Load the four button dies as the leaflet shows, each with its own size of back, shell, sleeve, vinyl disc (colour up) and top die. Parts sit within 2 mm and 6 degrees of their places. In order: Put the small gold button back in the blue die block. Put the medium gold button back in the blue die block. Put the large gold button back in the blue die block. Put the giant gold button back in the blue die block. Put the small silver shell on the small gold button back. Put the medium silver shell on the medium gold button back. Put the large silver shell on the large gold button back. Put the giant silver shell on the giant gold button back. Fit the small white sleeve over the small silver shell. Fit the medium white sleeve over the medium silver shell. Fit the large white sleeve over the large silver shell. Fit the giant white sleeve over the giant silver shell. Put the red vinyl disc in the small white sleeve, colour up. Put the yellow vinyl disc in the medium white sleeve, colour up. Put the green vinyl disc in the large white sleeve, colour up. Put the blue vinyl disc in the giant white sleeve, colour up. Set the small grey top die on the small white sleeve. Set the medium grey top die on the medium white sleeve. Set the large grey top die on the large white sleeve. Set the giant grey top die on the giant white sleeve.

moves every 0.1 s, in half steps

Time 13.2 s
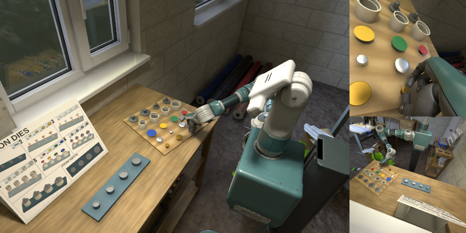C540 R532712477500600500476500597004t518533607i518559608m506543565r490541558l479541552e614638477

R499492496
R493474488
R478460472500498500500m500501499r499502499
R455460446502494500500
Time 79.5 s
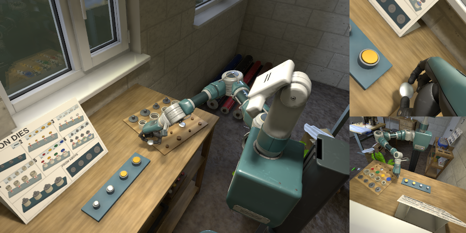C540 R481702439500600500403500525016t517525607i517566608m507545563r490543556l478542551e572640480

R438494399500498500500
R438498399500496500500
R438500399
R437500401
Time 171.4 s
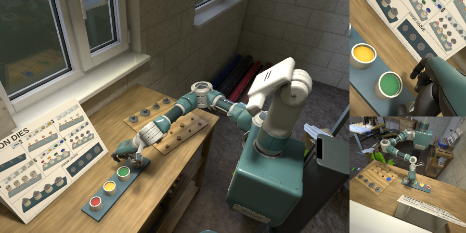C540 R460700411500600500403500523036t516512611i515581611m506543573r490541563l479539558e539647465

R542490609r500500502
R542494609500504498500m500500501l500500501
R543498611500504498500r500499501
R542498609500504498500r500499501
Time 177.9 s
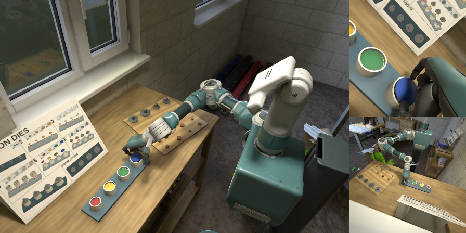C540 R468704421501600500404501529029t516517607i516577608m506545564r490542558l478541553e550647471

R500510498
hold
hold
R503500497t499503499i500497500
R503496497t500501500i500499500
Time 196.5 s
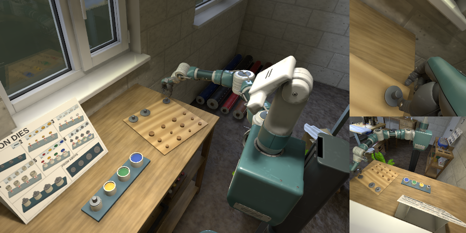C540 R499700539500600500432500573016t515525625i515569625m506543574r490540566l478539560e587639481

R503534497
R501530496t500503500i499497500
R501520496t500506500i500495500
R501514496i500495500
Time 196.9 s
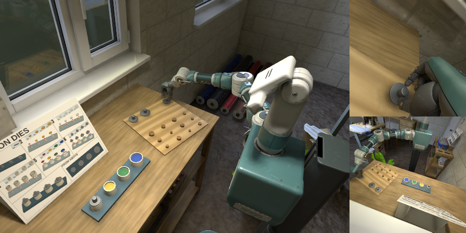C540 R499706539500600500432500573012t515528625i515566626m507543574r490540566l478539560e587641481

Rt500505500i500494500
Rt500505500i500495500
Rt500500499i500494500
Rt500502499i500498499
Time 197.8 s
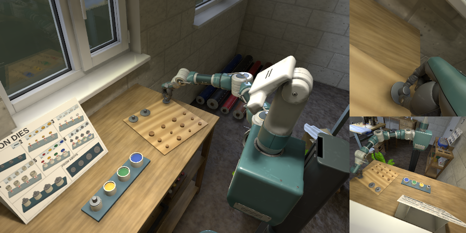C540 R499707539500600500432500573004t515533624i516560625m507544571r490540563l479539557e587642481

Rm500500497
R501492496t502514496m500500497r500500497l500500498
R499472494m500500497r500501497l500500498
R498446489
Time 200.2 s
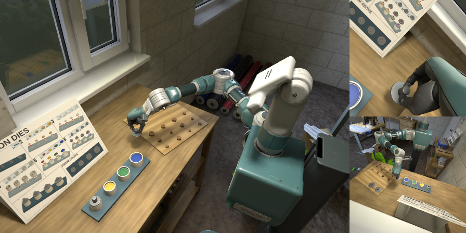C540 R465684442500600500405500533005t515533624i516560625m507545563r490543556l478542551e560636477

R463498388500482500500e425500470
R463498388500484500500e424494465
R463496388500484502500e423498459
R463498386500484502500
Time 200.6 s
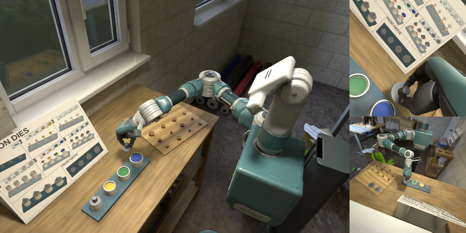C540 R457684419500600500402500521005t515533624i516560625m507545563r490543556l478542551e544636469

R465500387500484500500
R465502389500486500500
R465504389500490500500
R466506393500492502500
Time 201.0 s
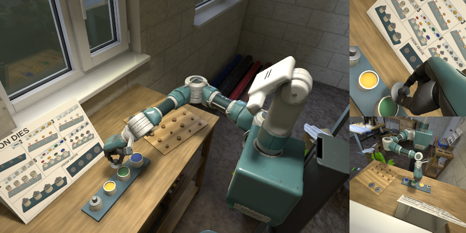C540 R450685397500600500401500512005t515533624i516560625m507545563r490543556l478542551e528637457

R472514411500494502500
R480518438
R491514467
hold
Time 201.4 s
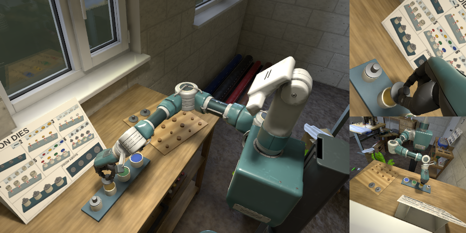C540 R445688384500600500400500509005t515533624i516560625m507545563r490543556l478542551e520639448

hold
hold
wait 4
R500500498
hold
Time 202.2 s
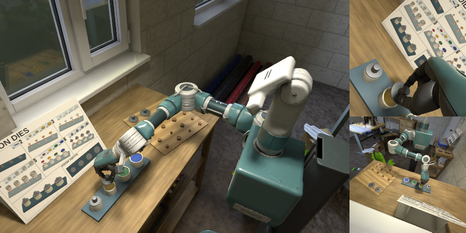C540 R445689383500600500400500509005t515533624i516560625m507545563r490543556l478542551e520639448

hold
hold
R503514497
R505532495
R505538495
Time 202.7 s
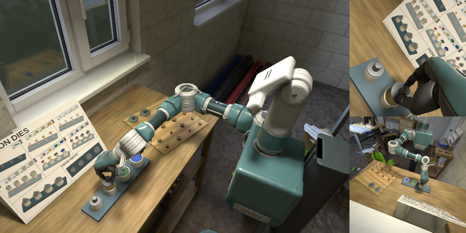C540 R445691383500600500400500509005t515533624i516560625m507545563r490543556l478542551e520641448

R503530497
R502522499
R502518499t501511497i502489497
R500510498t500504499i500496499
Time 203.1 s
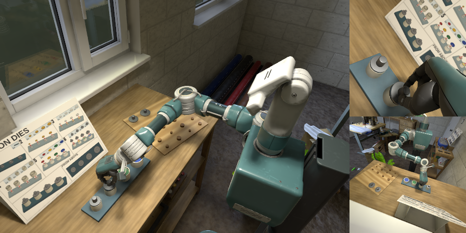C540 R446697383500600500400500509005t515533624i516560625m507545563r490543556l478542551e521644448

R501508496t500499500i500501500
Ri500501500
Rt500498500i500502500
Rt500498500i500502500
Rt500495500i499505500m500500502r500499502l500499501
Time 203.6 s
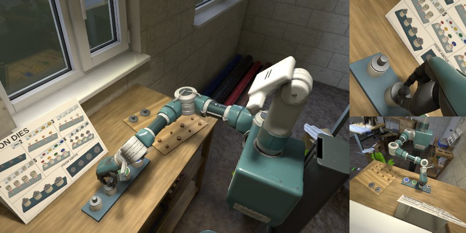C540 R446698383500600500400500509009t515530624i515563626m507545563r490543556l478542551e521644448

Rt500496500m500500504r500497503
Ri500503500m500499504r500498506l501498505
R502496500m499499507l501499503
R503478507r500500503l501499506
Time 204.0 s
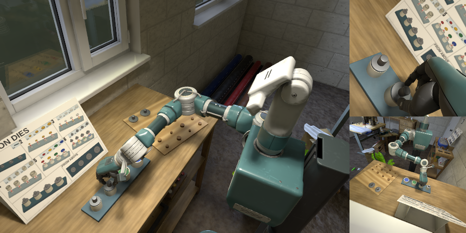C540 R446698383500600500400500509014t515527624i515567626m507544568r490540561l478540555e521644448

R503458521t500499500i500501500m500501504r500500502
R504452554m500500502r500500502l500499504
R505460590500502498500t500499500m500500502r500500502l500500502
R509472611500506498500r500500502
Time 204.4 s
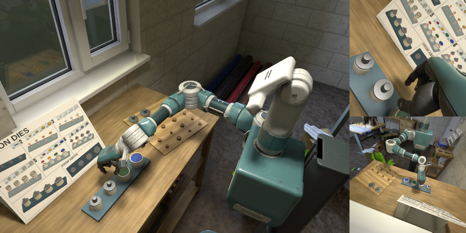C540 R446691391500600500400500509016t515526624i515568626m506544572r490540564l478539559e526639455

R510482615500508500500m500500502r500500502
R510492613500510500500
R510496615500512500500
R510498615502514499500
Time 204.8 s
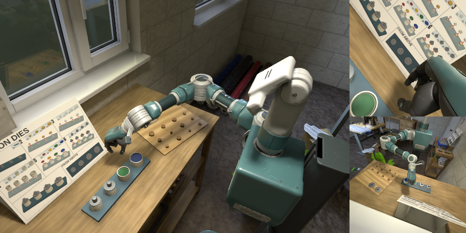C540 R448688417500600499401500516016t515526624i515569626m506544574r490540566l478539560e538637466

R512500616502514499500
R510500613500514500500
R510500615500514500500
R510498615502514500500
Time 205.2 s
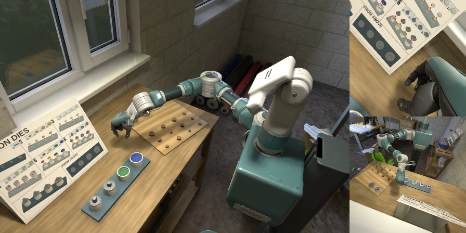C540 R450688438500600499403500525016t515526624i515569626m506544574r490540566l478539560e549637472

R512498616502514500500
R512500616502514500500
R512502616500514498500
R510506615500514498500
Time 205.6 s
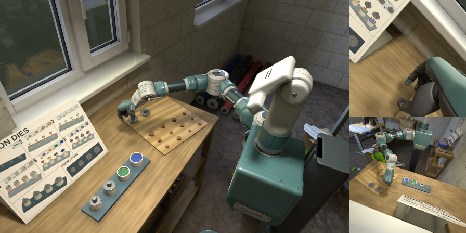C540 R452688466501600500406501535016t515526624i515569626m506544574r490540566l478539560e556637475

R510512613502514500500
R511524610502512500500
R511536599502510500500
R508546572502508500500
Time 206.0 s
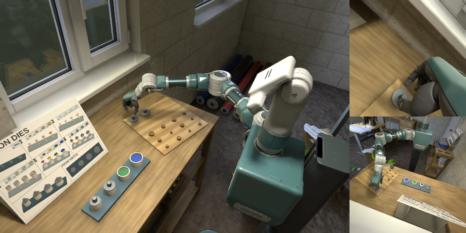C540 R454691486501600500409501542016t515526624i515569626m506544574r490540566l478539560e559639476

R505548540
R503532515500502500500
hold
hold
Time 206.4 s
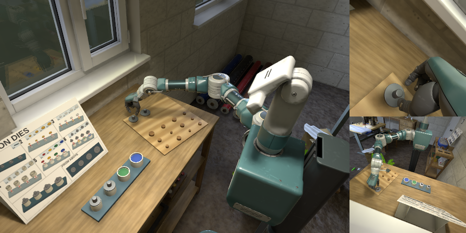C540 R455699495501600499411501545016t515526624i515569626m506544574r490540566l478539560e558642476

hold
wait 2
R500512498
R500524498501500502500
R500532498
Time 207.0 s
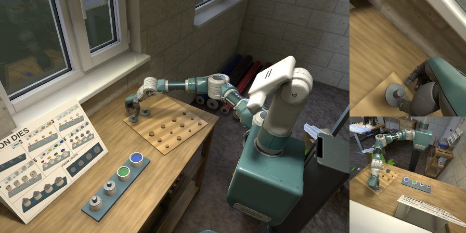C540 R454702495500600500411500545016t515526624i515569626m506544574r490540566l478539560e558643476

R500526498t500503500i500496499
R501520496t500505500i500493500
R501514496i500494500
Rt500504500i500495500
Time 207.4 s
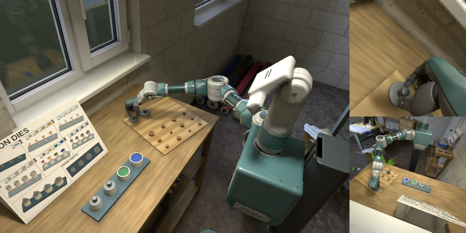C540 R454706495500600500411500545009t515529624i515563626m506544574r490540566l478539560e558645475

R502502499500502500500t500504500i500494500
Rt500499500i500494500
Rt500501499i500498499
Rt500507498i501493497m500500499r500500499l500500499
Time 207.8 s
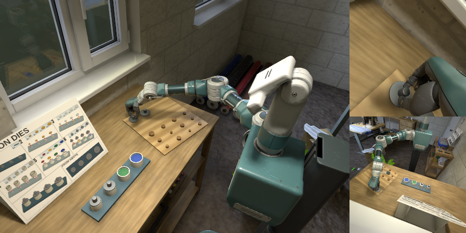C540 R454707495500600500411500546008t515529625i515560626m506544574r490540566l478539560e558645475

Rt501514496i502489495m500500497r500500497l501500497
Rt501516495i502487495
Rt502515496m500500497r500500497
Rm500500497r500500497l501500498
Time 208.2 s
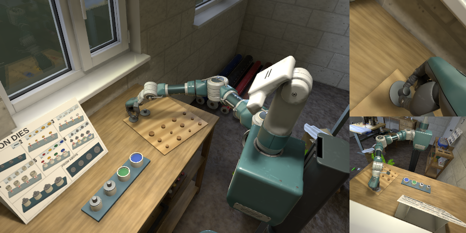C540 R454707495500600500411500546005t515532624i516559625m506544571r490540563l479539557e558645475

R501496496m500500497l500500498
R501492496m500500497r500500497l500500498
R501472494m500500497r500500497l500500498
R500446490
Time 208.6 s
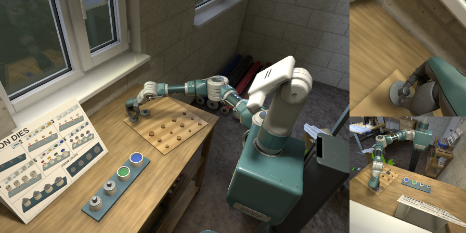C540 R454707495500600500411500546005t515532624i516559625m507544568r491540560l479539555e558644475

R501420471m500500497r500501498l500501498
R500410447500498500500
R501420420500496500500m500500497l500501498
R503440402500494500500r499501499
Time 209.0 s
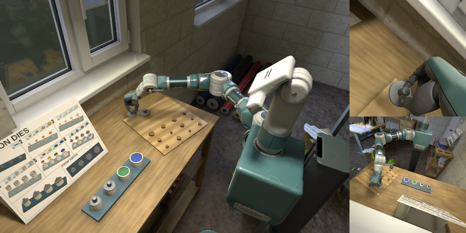C540 R455690485500600500411500545005t515532624i516559625m507544565r491541558l479540552e560638477

R502462389500490500500
R501474383500490500500
R502488381500490500500m500501499r500501499l500501499
R504492382500490500500
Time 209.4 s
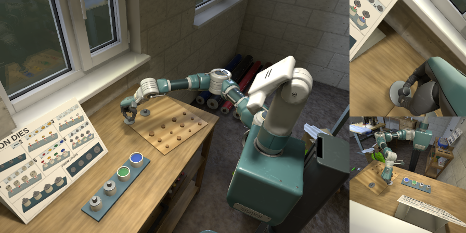C540 R455684463499600501408499539005t515532624i516559625m507544563r490541557l478541551e558636476

R504496382498488500500
R504496380498488500500e464498485
R504498380498488500500e459496482
R504498382500490500500
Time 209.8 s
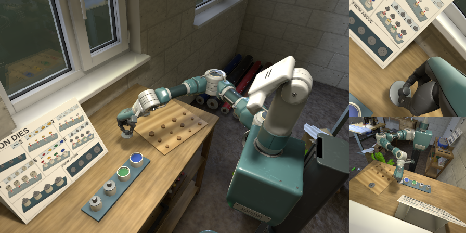C540 R456684439499600500405499532006t515532624i516559625m507545563r490542556l478542551e551636473

R504500382500490500500
R504502380500490500500
R504506382499490498500
R504508388499490498500
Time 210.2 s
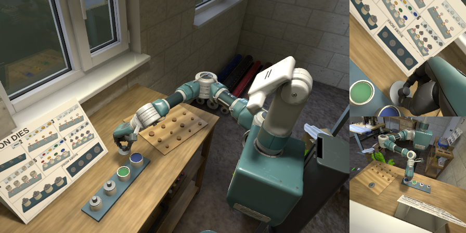C540 R456685415500600500403500525006t515532624i516559625m507545563r490542556l478542551e540637467

R503514408500492500500
R504520433
R502514466
R501504486
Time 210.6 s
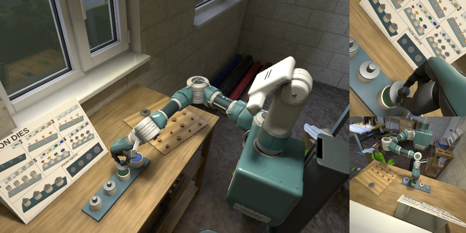C540 R456689401500600500402500522006t515532624i516559625m507545563r490542556l478542551e533639461

hold
hold
R500516498
R500534498
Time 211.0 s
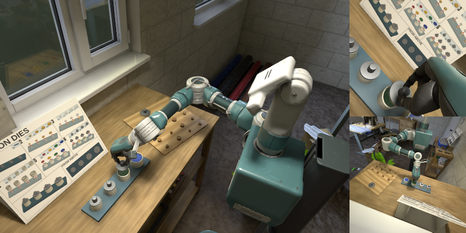C540 R456689401500600500402500522006t515532624i516559625m507545563r490542556l478542551e533639461

R502540499
R500530498
R502522499
R500518498t501510497i502490497r500501500
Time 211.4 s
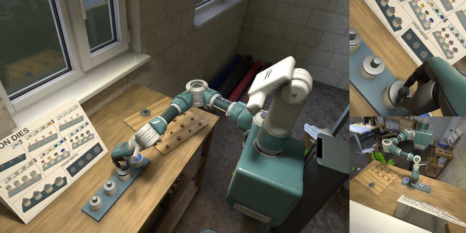C540 R456697401500600500402500522006t515532624i516559625m507545563r490542556l478542551e533643461

R500510498t500504499i500497499
R501508496t500499500i500501500r500499500
Rt500499500i500501500r500499500
Rt500498500i500501500
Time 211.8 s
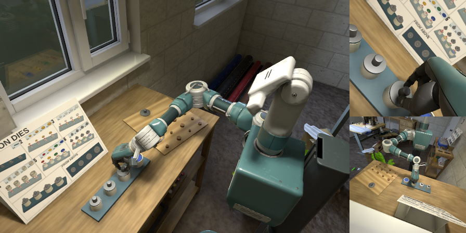C540 R456699401500600500402500522008t515530624i516561625m507545563r490542556l478542551e533644461

Rt501497500i500502500
Rt500495500i499505500m500500502r500500501l500499501
Rt500497500i499505500r500498503l500499503
Rm500499507r500499506l501498506
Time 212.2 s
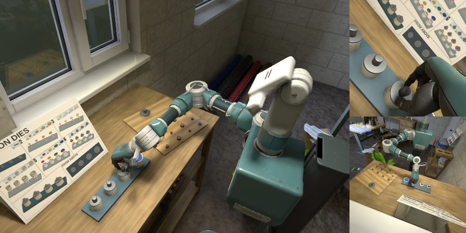C540 R456699401500600500402500522015t515526624i515566625m507545564r490540558l478541552e533644461

R502496499m500497506r500499504
R503478507m499499507r500500503l500499502
R502456519t500499500i500501500m499500505r500500502l500500502
R506450551r500500502
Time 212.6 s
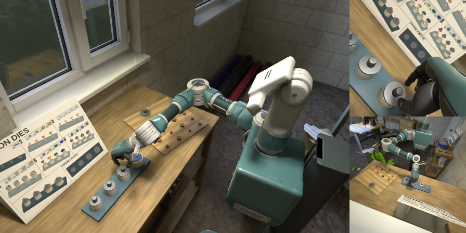C540 R456695403500600500402500522015t515526624i515568626m506543572r490540562l478539556e534642462

R511458585500502500500m500500502r500500502
R514472606500504500500r500500502l500500502
R512480612500508500500m500500501r500500502
R512490612500510500500r500500502
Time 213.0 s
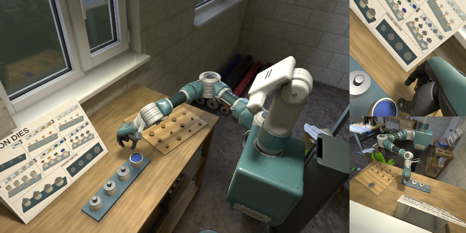C540 R459688426500600500403500525016t515526624i515569626m506543574r490540565l478539559e546638471

R512496612500512500500l501500501
R514498612502512500500
R514500612502514499500
R514500612500514498500
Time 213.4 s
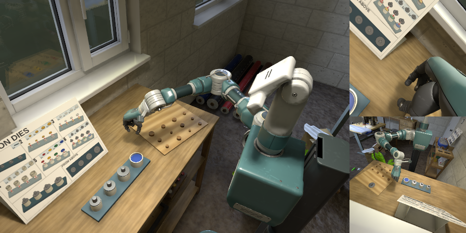C540 R462688449500600500406500534016t515525624i515569626m506543574r490540566l479539560e559637476

R514500612500514500500
R514500614502512500500
R514500612502512500500
R514500612500514500500
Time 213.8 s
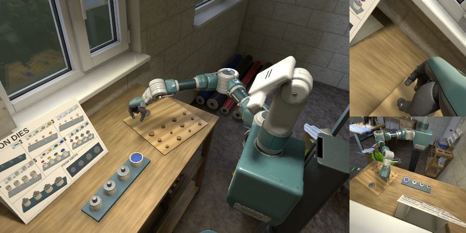C540 R464688473500600500409500542016t515525624i515569626m506543574r490540566l479539560e567637479

R516502613500514500500
R514506612502514500500
R515512610502512500500
R514522606500512500500e500504500
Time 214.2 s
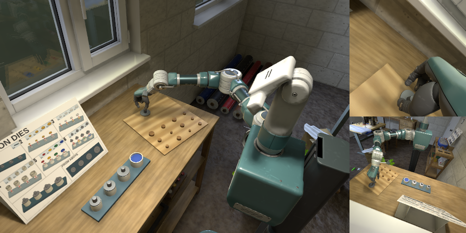C540 R467690496500600499414500550016t515525624i515569626m506543574r490540566l479539560e571637480

R514534598500510500500e494508499
R510544570502508500500
R507548539
R503532513502502500500
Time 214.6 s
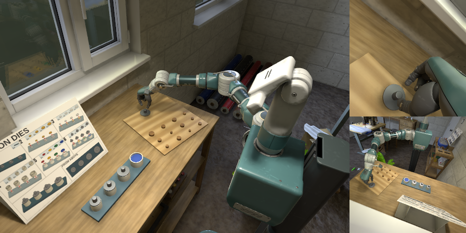C540 R469698509500600499416501554016t515525624i515569626m506543574r490540566l479539560e570639479

hold
hold
hold
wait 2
R503510497
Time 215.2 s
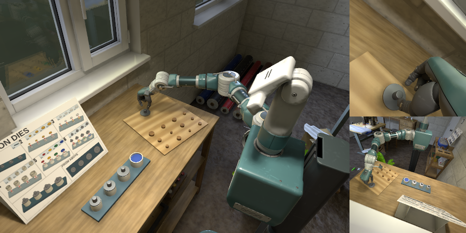C540 R469699509500600500416500555016t515525624i515569626m506543574r490540566l479539560e570640479

R505524497
R505530497
R502526499t500502500i500496500
R500520498t500504500i500494500
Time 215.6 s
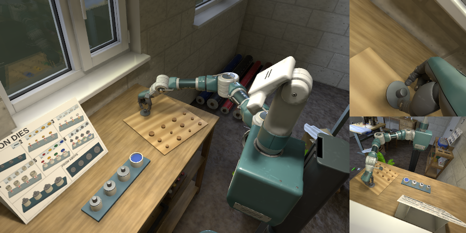C540 R469704509500600500416500555016t515525624i515569626m506543574r490540566l479539560e570642479

R503514497t500504500i500494500
R501506496t500504500i501494500
Rt500504500i501494500
Ri501494500
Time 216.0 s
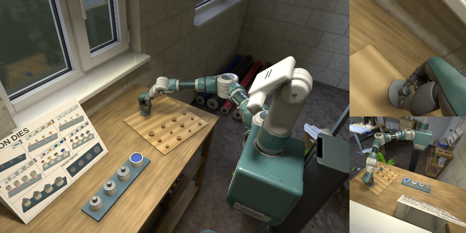C540 R469707509500600500416500555007t515530624i516561626m506543574r490540566l479539560e570643479

Rt500499500i500497499
Rt500505498i501493497m500500499r500500499l500500499
Rt501511497i502488496m500500497r500500497l500500497
Rt501515495i502486495
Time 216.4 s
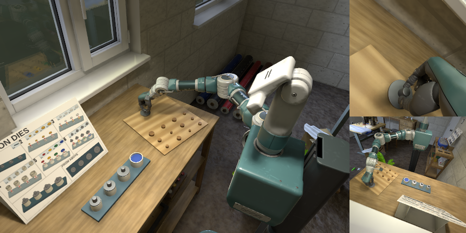C540 R469707509500600500416500555006t515530624i516559625m506543573r490540565l479539559e570643479

Rm500500497r500500497
Ri502486495m500500497r500500497l501500498
Rm500500497l501501498
Rm500500497r500500497l501501498
Rm500500497r500500497l500500498
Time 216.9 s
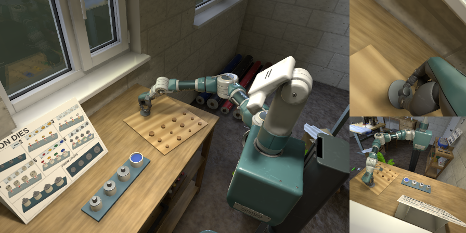C540 R469707509500600500416500555005t515531624i516559625m506544568r491540560l479540555e570643479

R503496497
R503494497m500500497r499501497l500500498
hold
Rt502514496m500500497l500501498
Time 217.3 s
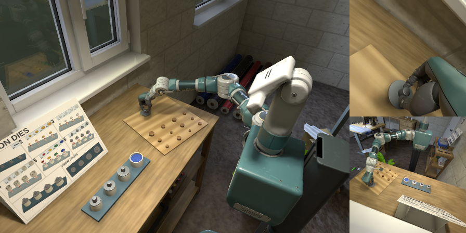C540 R469707509500600500416500555005t515531624i516559625m506544565r490541557l479540552e570643479

hold
hold
R499470494m500501499r500502499l500501499
R499444485502498500500
R498424458502496500500
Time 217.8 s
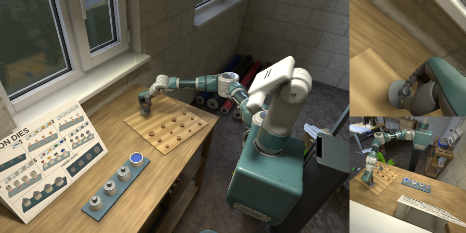C540 R469702509500600500416500554006t515531624i516559625m506545563r490542556l478542551e571641479

R499424428500492500500
R497436401500490500500
R498456388500490500500
R496476378499488498500
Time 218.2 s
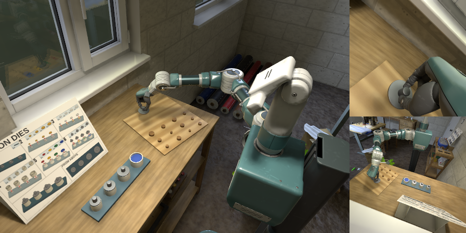C540 R469690491500600501413499549006t515531624i516559625m506545563r490543556l478542551e574637480

R496484378498488500500
R497492376500488500500e480492497
R499496376500490500500e477496494
R499498376498490500500e467502492
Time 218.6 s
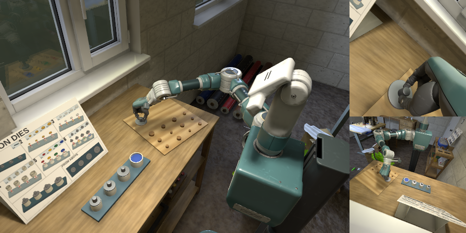C540 R468688467500600501409500542006t515531624i516559625m506545563r490543556l478542551e570636480

R498498378498488500500e465506492
R498502378500488500500e457504490
R496494378500488500500
R499496376498490500500
